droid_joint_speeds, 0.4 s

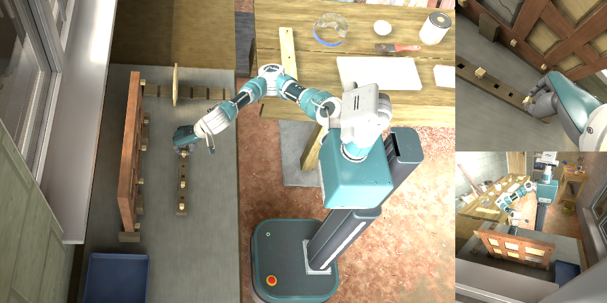R joints 43 52 -48 116 38 -80 52, 541 -184 74, -1 1 -100, 100 -3 -1, 2, tips 15 34 124, 16 58 125, 7 44 68, -9 40 61, -19 36 60. Torso joints 679. Base. Camera 559 686 1615, -10 -49 -86, -99 3 10

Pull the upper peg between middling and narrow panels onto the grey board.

[-0.01, 0.00, 0.00, -0.01, -0.01, 0.01, 0.00, 1.00, 0.000, 0.000, 0.000, 0.000, 0.000, 0.000, 0.000, 0.000, 0.000, 0.000, 0.000, 0.000, 0.000, 0.000, 0.000, 0.000, 0.000, 0.000, 0.000]
